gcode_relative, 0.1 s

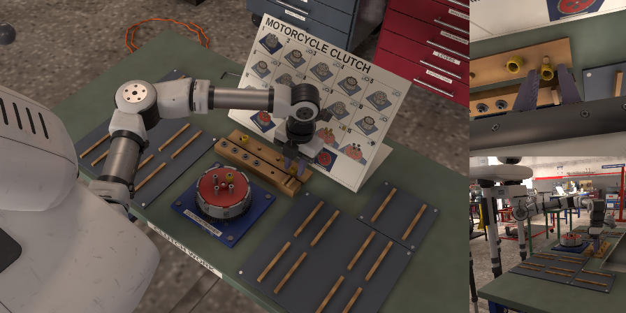R 774 -88 31, 0 1 -100, 1 -100 -1, 28. Base. Camera 34 -474 1026, 51 40 -76, 62 -79 0

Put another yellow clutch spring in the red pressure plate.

G91 G1 X0.1 Y0.0 Z-0.4 A0.0 B0.0 C0.0 S0.0
